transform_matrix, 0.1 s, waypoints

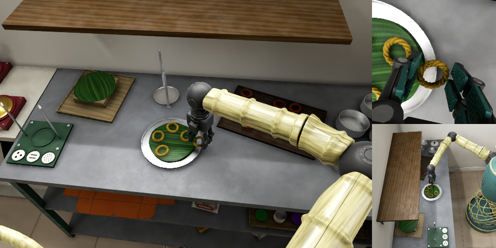R 745 -132 63, 1 0 -100, -46 -89 0, 50. Base. Camera 106 -189 958, 61 10 -78, 12 -99 -4
matrix: 0.886 -0.464 0.011 0.745 -0.464 -0.886 -0.002 -0.132 0.010 -0.004 -1.000 0.063; gripper: 0.050
base: 0.000 0.000 0.000

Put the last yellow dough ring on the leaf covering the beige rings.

matrix: 0.782 -0.623 0.003 0.724 -0.623 -0.782 0.000 -0.083 0.002 -0.002 -1.000 0.064; gripper: 0.049
base: 0.000 0.000 0.001
